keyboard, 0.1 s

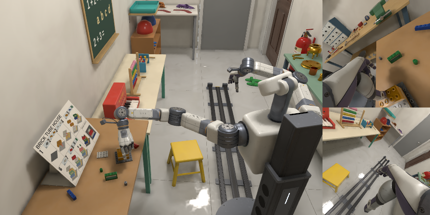R 459 842 1481, 0 100 0, -18 0 98, 96, tips 15 -12 123, 21 106 124, 4 106 125, -13 107 122, -28 104 102. L -224 987 1018, 1 100 -5, -24 5 97, 51, tips 15 -1 124, 15 -91 125, 6 -43 74, -10 -40 66, -22 -39 59. Base. Camera 1076, -1 56 83, 100 2 0

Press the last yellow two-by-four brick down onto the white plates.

L> f4 x1
